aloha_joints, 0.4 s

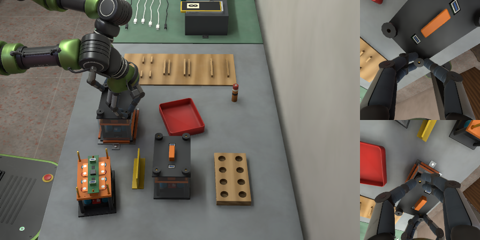R joints -5 22 77 26 -69 136, 648 -131 121, -2 -1 -100, -70 -71 2, 10, tips 0 -16 143, 12 11 146, -12 11 145. L joints -21 26 70 39 -103 83, 554 -26 117, 1 1 -100, -56 -83 -2, 10, tips 0 15 144, 12 -12 146, -12 -12 146. Torso joints 783. Base. Camera 983 -1060 1004, -14 71 -69, 98 19 0
[-0.359, 0.452, 1.225, 0.681, -1.795, 1.452, 0.08, 0.000, 0.015, 0.144, 0.012, -0.012, 0.146, -0.012, -0.012, 0.146, -0.080, 0.388, 1.335, 0.460, -1.211, 2.379, 0.08, 0.000, -0.016, 0.143, 0.012, 0.011, 0.146, -0.012, 0.011, 0.145, 0.783, 0.000, 0.000, 0.000]

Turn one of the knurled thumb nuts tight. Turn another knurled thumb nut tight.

[-0.352, 0.431, 1.260, 0.701, -1.736, 1.562, 0.14, 0.000, 0.019, 0.145, 0.012, -0.017, 0.147, -0.012, -0.017, 0.147, -0.068, 0.401, 1.316, 0.533, -1.262, 2.239, 0.12, 0.000, -0.018, 0.142, 0.012, 0.013, 0.145, -0.012, 0.014, 0.145, 0.783, 0.000, 0.000, 0.000]
